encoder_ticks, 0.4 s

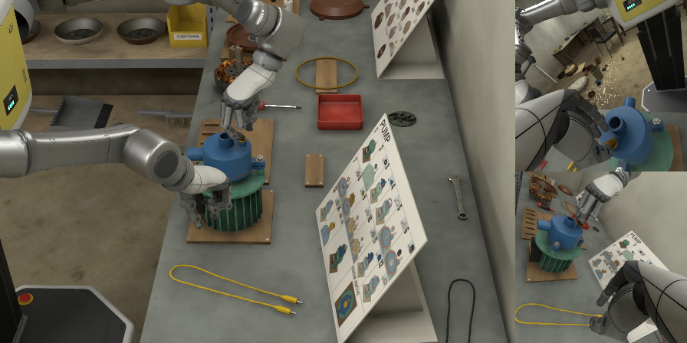R joints 95 91 -105 123 94 -30 4, 582 -329 224, 0 1 -100, 71 70 0, 9, tips 16 32 134, 17 69 136, 7 47 81, -11 44 71. L joints 90 26 -68 68 125 -88 -77, 630 -51 244, 0 1 -100, 74 67 1, 19, tips 16 -33 134, 25 -69 135, 7 -68 135, -11 -44 70. Torso joints 719. Base. Camera 798 -1569 1246, -7 80 -59, 100 6 -4
3125,3079,855,3453,3121,1702,2095,9,16,32,134,17,69,136,7,47,81,-11,44,71,3067,2339,1280,2821,3475,1052,1171,19,16,-33,134,25,-69,135,7,-68,135,-11,-44,70,719,0,0,2048

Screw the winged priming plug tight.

3121,3078,852,3452,3117,1707,2095,9,15,33,134,16,69,136,7,47,81,-11,44,70,3073,2496,1174,3109,3339,1442,1710,22,15,-31,134,25,-70,135,7,-70,135,-11,-43,71,723,0,0,2048
